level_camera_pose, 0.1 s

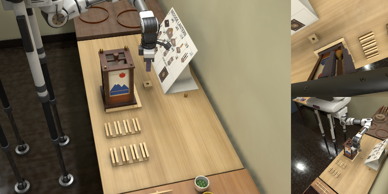R 36 1016 1233, 1 100 -1, 1 -1 -100, 17. Base. Camera 1275, 2 70 71, 100 -2 0
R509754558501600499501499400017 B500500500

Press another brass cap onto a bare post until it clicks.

R497746560501600499484499401011
